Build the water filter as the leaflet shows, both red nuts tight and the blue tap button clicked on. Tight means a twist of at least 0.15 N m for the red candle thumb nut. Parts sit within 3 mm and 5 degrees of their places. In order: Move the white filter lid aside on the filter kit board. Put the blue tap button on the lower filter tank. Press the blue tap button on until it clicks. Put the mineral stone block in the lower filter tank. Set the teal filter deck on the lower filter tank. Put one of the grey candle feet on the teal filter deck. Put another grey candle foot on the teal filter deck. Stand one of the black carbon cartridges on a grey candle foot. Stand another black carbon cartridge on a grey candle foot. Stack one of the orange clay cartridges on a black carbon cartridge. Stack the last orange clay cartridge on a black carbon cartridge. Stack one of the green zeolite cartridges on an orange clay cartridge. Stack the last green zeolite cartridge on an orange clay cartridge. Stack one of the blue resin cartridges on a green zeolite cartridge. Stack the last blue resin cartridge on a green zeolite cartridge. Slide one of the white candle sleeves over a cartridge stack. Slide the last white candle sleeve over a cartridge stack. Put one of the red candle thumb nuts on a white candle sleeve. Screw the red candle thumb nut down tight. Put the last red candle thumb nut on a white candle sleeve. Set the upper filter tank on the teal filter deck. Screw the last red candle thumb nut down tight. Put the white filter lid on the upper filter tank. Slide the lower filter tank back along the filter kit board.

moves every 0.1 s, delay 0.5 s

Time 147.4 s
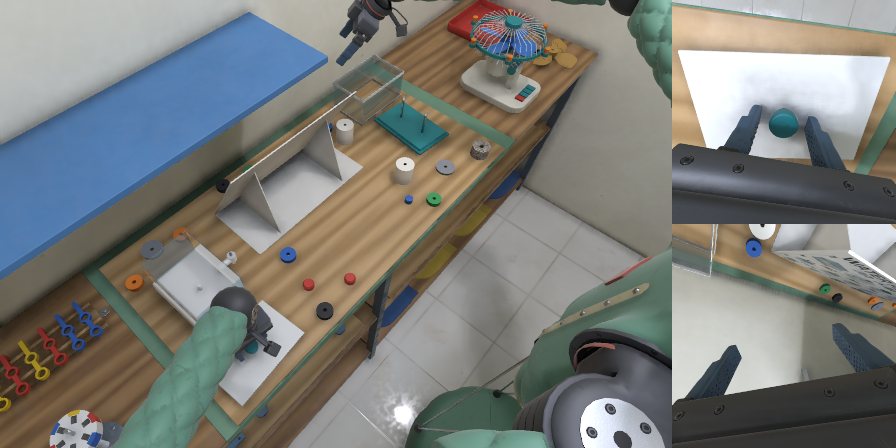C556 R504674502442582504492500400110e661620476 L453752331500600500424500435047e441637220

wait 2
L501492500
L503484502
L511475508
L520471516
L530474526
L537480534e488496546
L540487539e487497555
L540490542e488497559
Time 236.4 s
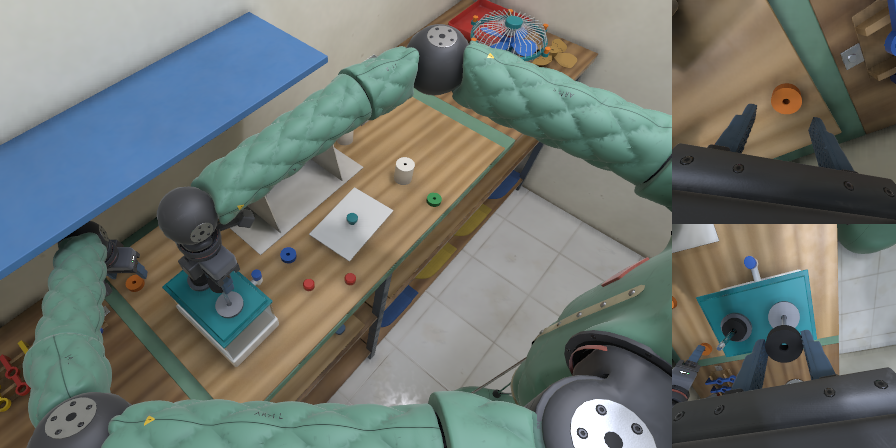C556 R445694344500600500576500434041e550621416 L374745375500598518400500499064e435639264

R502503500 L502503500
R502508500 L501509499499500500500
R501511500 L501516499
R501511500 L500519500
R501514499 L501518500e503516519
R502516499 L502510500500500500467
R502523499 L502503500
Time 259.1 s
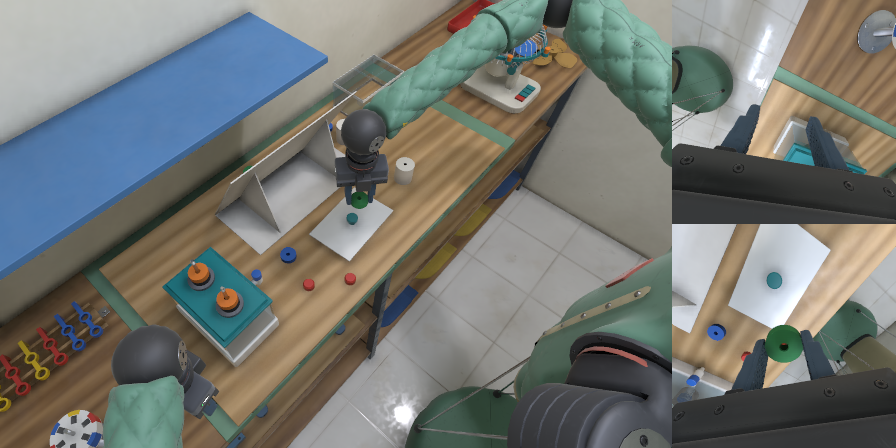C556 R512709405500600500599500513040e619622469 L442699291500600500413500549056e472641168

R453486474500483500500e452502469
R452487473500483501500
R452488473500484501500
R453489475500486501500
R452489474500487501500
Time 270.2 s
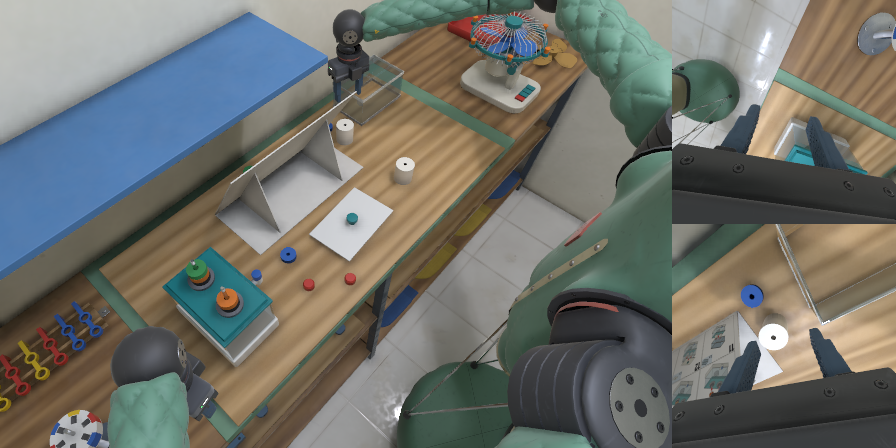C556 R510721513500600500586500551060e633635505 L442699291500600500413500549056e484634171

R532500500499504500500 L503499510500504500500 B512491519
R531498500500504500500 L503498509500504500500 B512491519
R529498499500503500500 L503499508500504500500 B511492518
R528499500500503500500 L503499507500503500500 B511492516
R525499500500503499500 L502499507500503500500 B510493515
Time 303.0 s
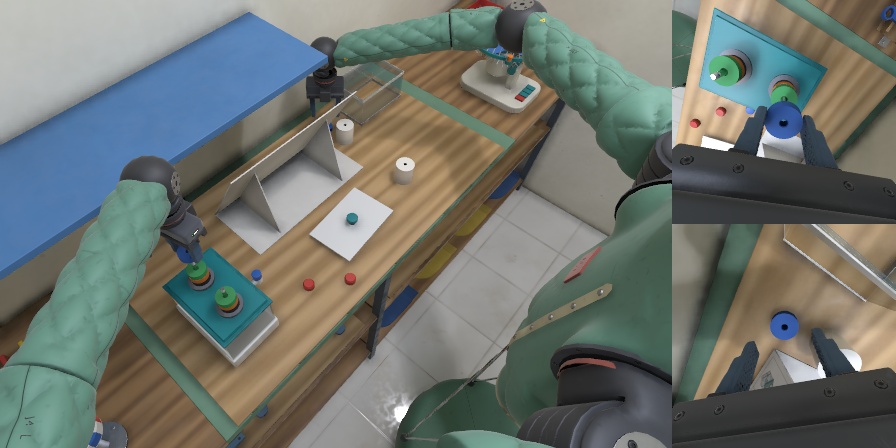C556 R493742516500600500600500501064e613649487 L427694359500600500412500548041e439611235

R501513499 L502510498
R501523499500500499500 L501514498e497509510
R501528500 L501514499e497508511
R501524499 L501516499e497510511
R501516498500500500467 L501518498e497512511
R500505499 L501515498e498509509
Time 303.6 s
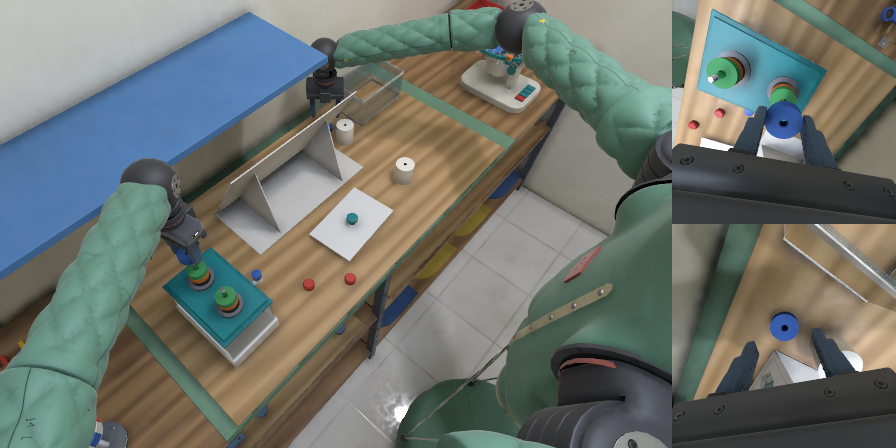C556 R493743515500600500600500501064e612650487 L427695359500600500412500548041e439612235

R501501499e486506496 L501511498501500500516
L501505499
R501499499 L500499499500500500500
hold
hold
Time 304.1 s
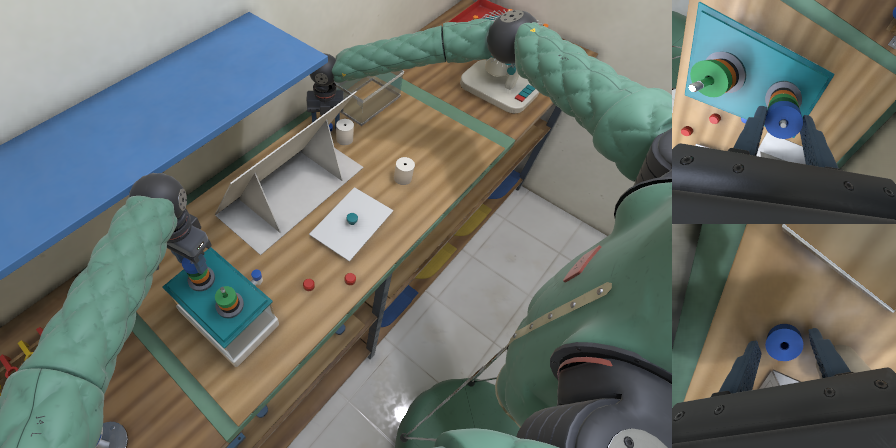C556 R493755516501600500600500501048e609655485 L427704359500600500412500548041e438615236

hold
R501492499 L501493499
R501482499 L501487499
R501467499 L500479496
R502455498 L499474490
R503448496 L495476476
R504443496 L490483463e505498475
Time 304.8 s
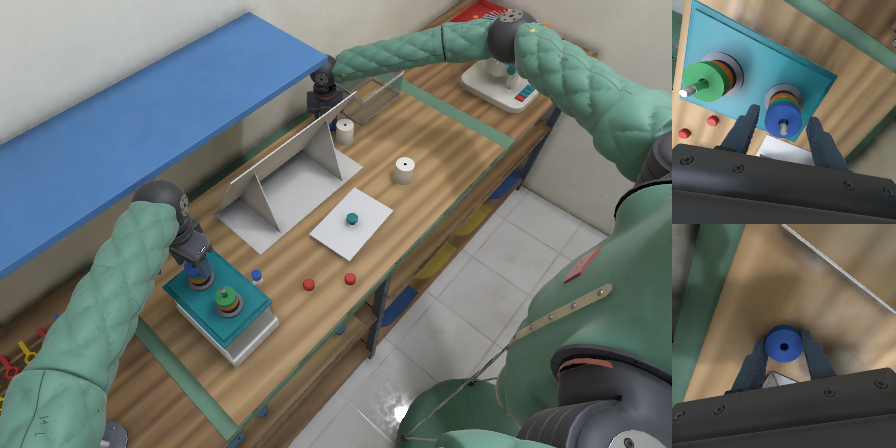C556 R493755516500600500600500501040e609655485 L427706359500600500412500548057e438616236

R504441494 L485489454e507501468
R505443492 L481495453e508504467
R507444491 L474499455e507509472
R508444490 L468498461e506507478
R511444488 L464500465e504506486
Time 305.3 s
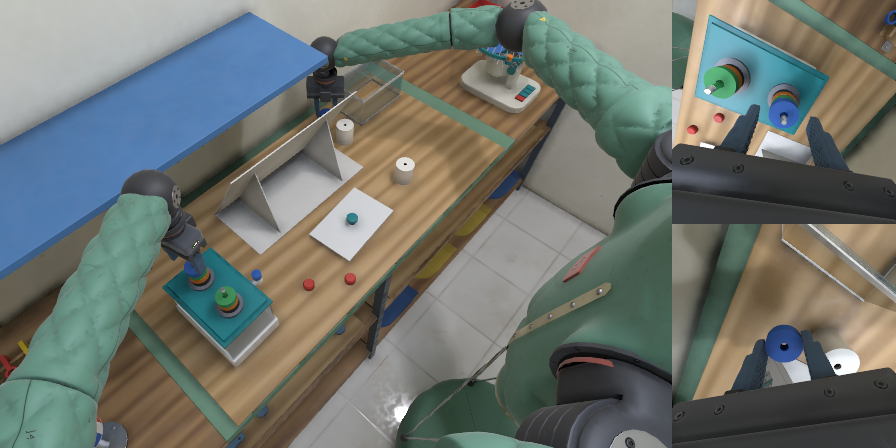C556 R493739515500600500600500501040e614648487 L426697355500600500412500548057e439613230

R513447485 L463504468e502508492
R515446482 L465506469e502509492
R516448478 L472507472e501508495
R519450474 L481507478e500506498
R521454470 L490505486
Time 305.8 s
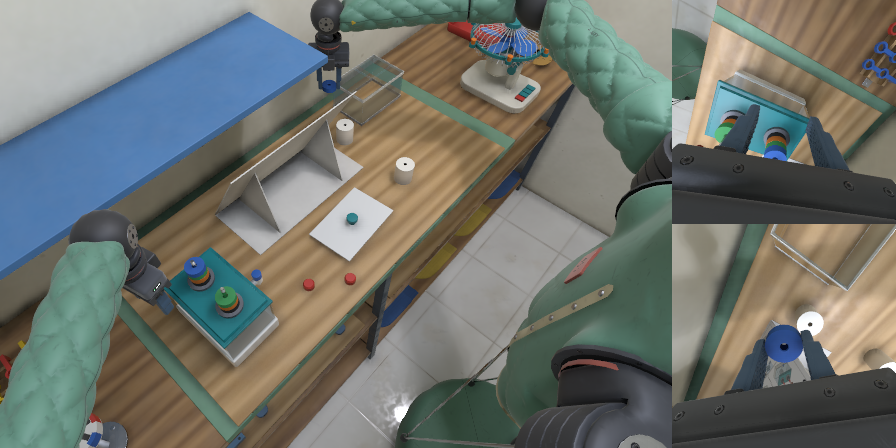C556 R497709512500600500600500501040e621635490 L414694332500600500412500548057e445614210

R523459466 L496502493
R523464462
R523470458e509488499
R521475453
R516482449
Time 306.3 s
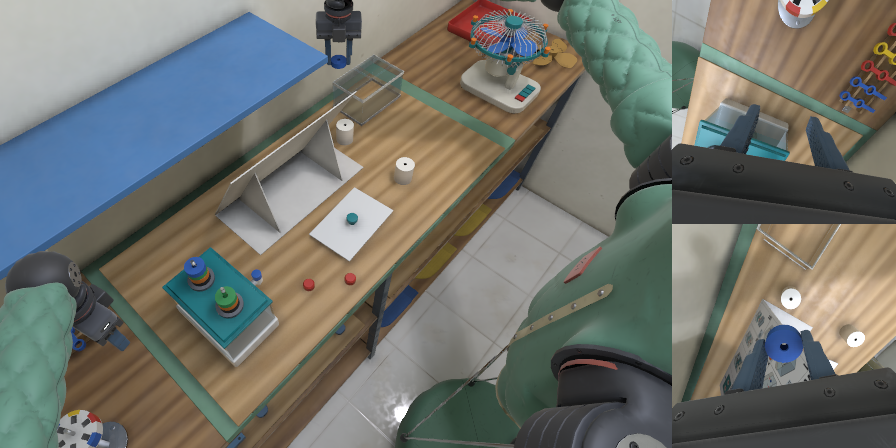C556 R504682501500600500600500501040e631625490 L398698317500600500412500548057e448618202

R510488445
R500494443
R491499444e470495499
R482503446
R475505450
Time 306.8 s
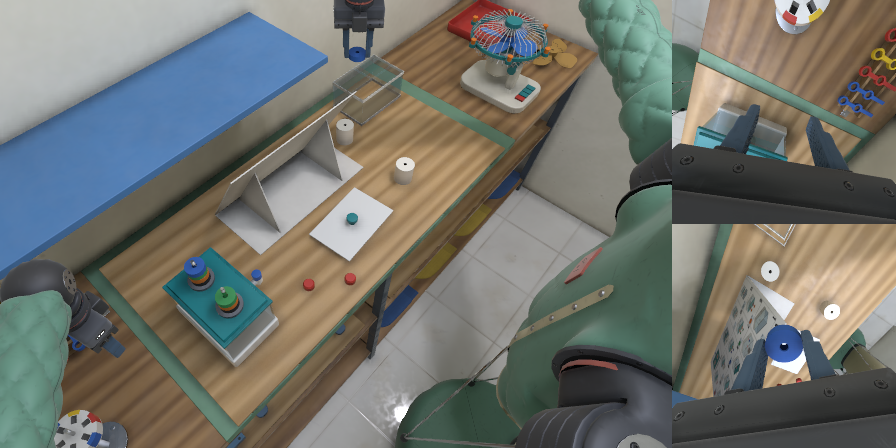C556 R515665481500600500600500501040e642618490 L397699316500600500412500548057e448618201

R470507453
R468507455e447499493
R466508456e443500490
R465508457e443501488
R465508459e444503486
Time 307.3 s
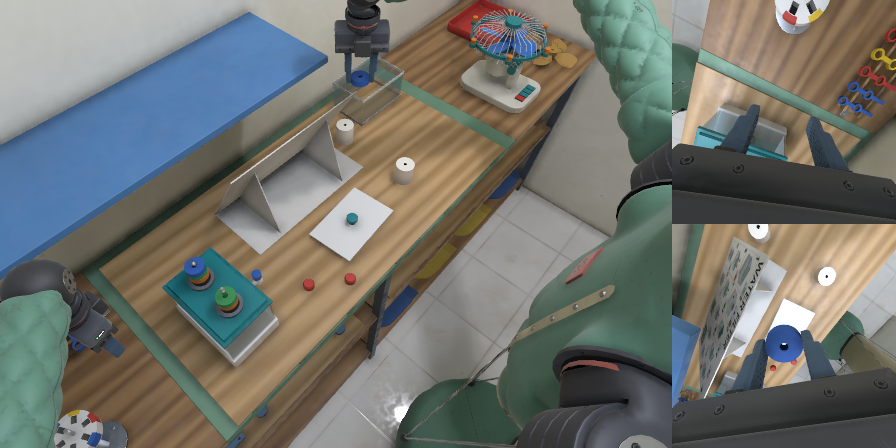C556 R513663453501600500600499501040e634616490 L397699316500600500412500548057e448618202

R466506459500500501500e444502483
R466505458e445502481
R466505456e444502478
R468504457
R470502455
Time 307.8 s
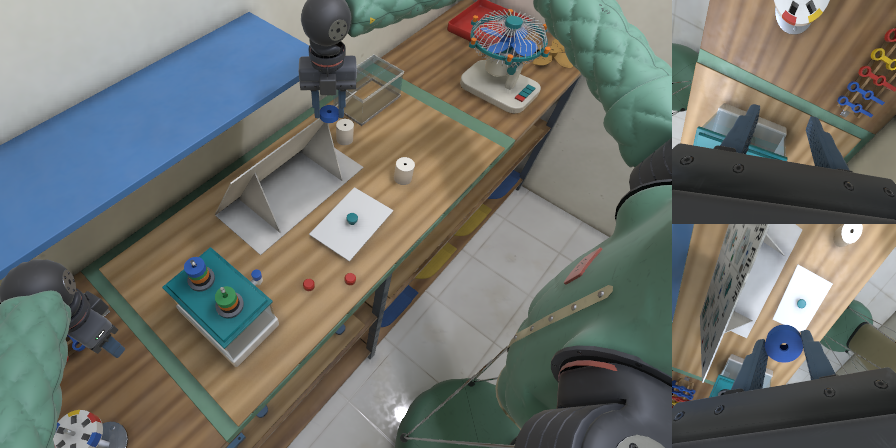C556 R495667429501600500600499501040e608615486 L396699316500600500412500548057e448618201

R471501453
R473500453
R474500451e451502468
R475500452e454501467
R476501450e455502465
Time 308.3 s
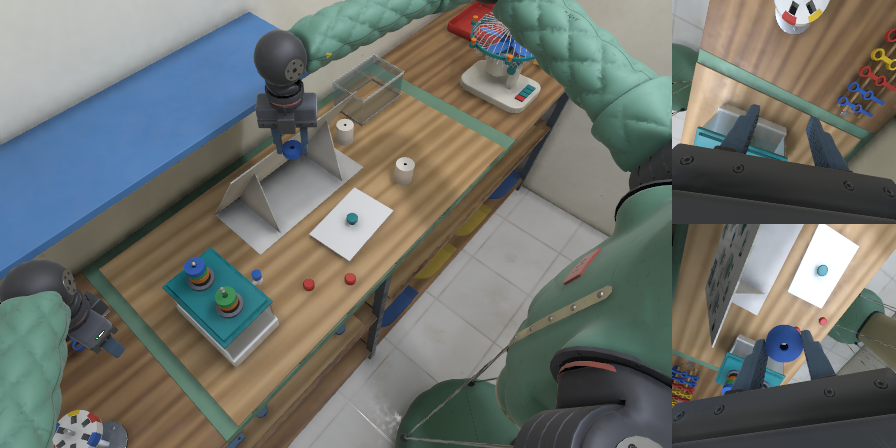C556 R477671406501600500600499501040e582614476 L396699316500600500412500548057e448618201

R477503451e457505464
R478506450
R479509450
R481515453
R483523456
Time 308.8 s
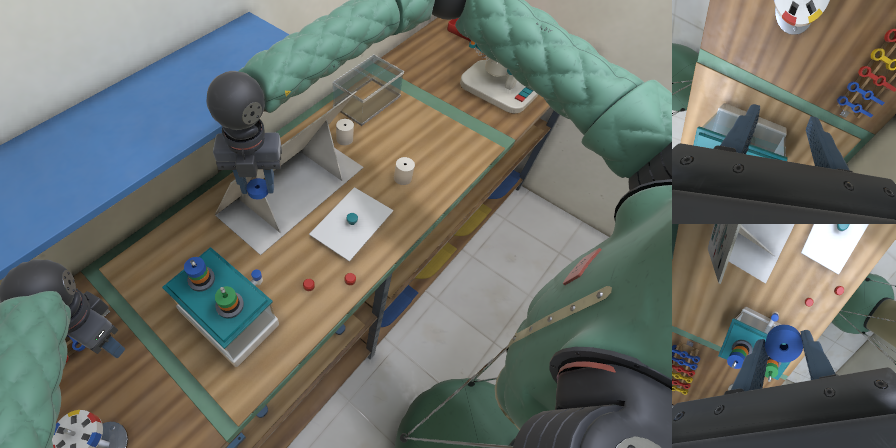C556 R461672381501600500600499501040e559613462 L397699316500600500412500548057e448618201

R488532465
R493536476
R498529489
R500520496
R501509499
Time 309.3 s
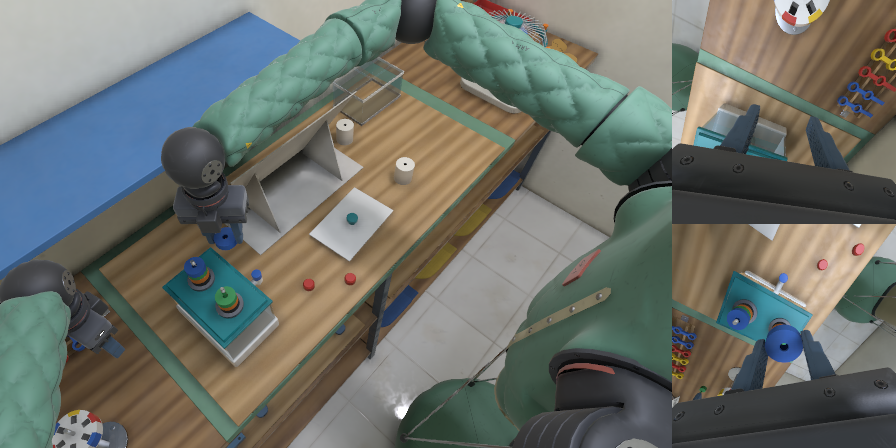C556 R449677355501600500600499501040e539615444 L396699316500600500412500548057e448618202

hold
R502498500
hold
hold
hold
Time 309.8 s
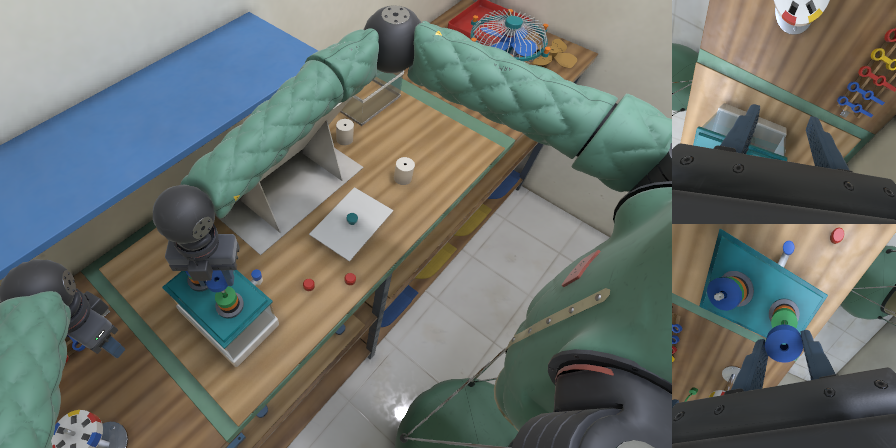C556 R444693344500600500600500501040e532624435 L397699316500600500412500548057e448618202

R502499502 L502498502
R503499502 L503497502
hold
hold
R502498500
